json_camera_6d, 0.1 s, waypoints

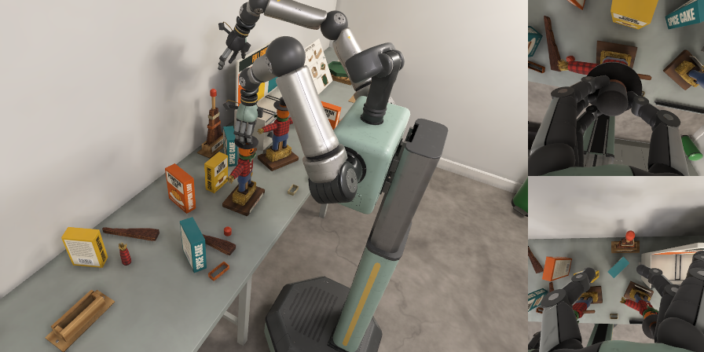R -155 -466 1514, -44 57 69, 44 -53 72, 62, tips 0 -41 145, 23 102 129, 0 39 147, -23 102 129. L -63 -147 1393, -7 78 63, 36 -57 74, 34, tips 0 22 143, 23 -18 145, 0 -30 146, -23 -16 144. Base. Camera 1095, 6 -77 -63
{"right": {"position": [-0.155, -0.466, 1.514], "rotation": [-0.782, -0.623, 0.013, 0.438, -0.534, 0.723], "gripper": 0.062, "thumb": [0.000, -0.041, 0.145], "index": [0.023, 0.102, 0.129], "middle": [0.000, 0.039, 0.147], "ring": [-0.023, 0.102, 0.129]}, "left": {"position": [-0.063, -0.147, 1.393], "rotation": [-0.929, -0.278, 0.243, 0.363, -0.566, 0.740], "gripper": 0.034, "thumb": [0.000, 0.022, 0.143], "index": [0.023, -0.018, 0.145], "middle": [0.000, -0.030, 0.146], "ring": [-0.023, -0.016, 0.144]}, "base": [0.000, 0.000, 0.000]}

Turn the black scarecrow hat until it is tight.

{"right": {"position": [-0.157, -0.466, 1.515], "rotation": [-0.787, -0.616, 0.025, 0.441, -0.533, 0.722], "gripper": 0.063, "thumb": [0.000, -0.042, 0.145], "index": [0.023, 0.102, 0.129], "middle": [0.000, 0.039, 0.147], "ring": [-0.023, 0.101, 0.130]}, "left": {"position": [-0.063, -0.140, 1.397], "rotation": [-0.594, -0.536, 0.600, 0.802, -0.340, 0.490], "gripper": 0.020, "thumb": [0.000, 0.001, 0.135], "index": [0.023, -0.012, 0.143], "middle": [0.000, -0.011, 0.142], "ring": [-0.023, -0.012, 0.143]}, "base": [0.000, 0.000, 0.000]}
